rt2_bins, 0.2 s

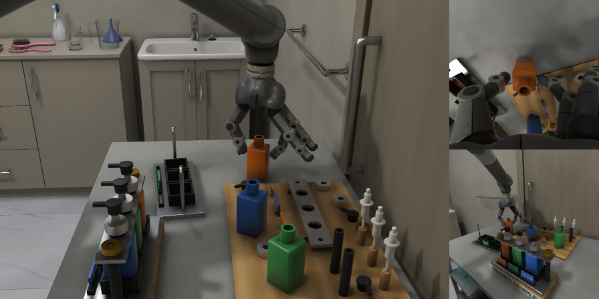R 606 452 80, 0 0 -100, 99 -10 0, 55, tips 0 -41 176, 30 122 160, 0 38 178, -30 122 160. Camera 748 -539 537, -20 89 -42, 98 22 0

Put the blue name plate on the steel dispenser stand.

0 128 128 133 128 128 128 162 128 128 128 128 129 127 128 128 128 128 129 127
